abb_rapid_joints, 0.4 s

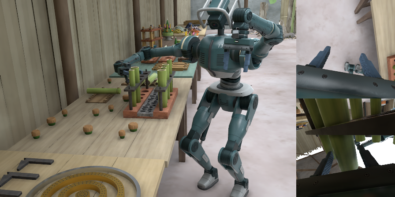R joints 64 76 -72 86 -3 65 -98, 491 -294 958, 27 96 -2, -96 27 -1, 66. L joints 124 38 -110 48 -72 99 10, 585 379 1075, 18 -2 -98, 3 -100 2, 77. Torso joints 264. Base. Camera 1745 952 1350, -70 -65 -30, -67 74 -5
T_ROB_R: MoveAbsJ [64.1,75.6,-71.8,85.8,-3.4,64.9,-98.2], vmax, fine, tool0;
T_ROB_R: g_MoveTo 65.9;
T_ROB_L: MoveAbsJ [124.0,37.7,-110.3,47.8,-71.8,98.6,9.8], vmax, fine, tool0;
T_ROB_L: g_MoveTo 76.6;
Set_torso [263.9];
Set_base [0.0,0.0,0.0];

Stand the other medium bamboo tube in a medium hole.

T_ROB_R: MoveAbsJ [64.6,77.1,-71.3,84.2,-3.9,67.9,-97.0], vmax, fine, tool0;
T_ROB_R: g_MoveTo 59.9;
T_ROB_L: MoveAbsJ [124.0,37.8,-110.3,47.9,-71.8,98.6,9.9], vmax, fine, tool0;
Set_base [-0.1,-0.1,0.0];
